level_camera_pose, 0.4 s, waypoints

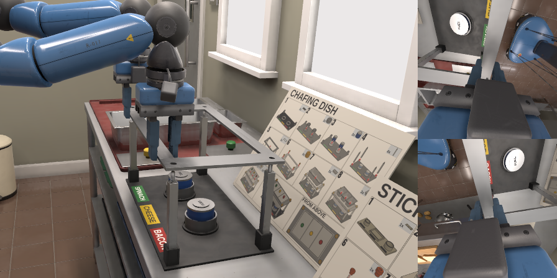R -71 280 745, -2 100 1, 94 2 34, 27. L -162 280 999, -2 100 -1, -94 -2 -34, 27. Base. Camera 490, 1 32 95, 100 -4 0
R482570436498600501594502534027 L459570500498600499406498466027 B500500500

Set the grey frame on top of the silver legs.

R482571437500600500594500535015 L459571500500600500406500465015
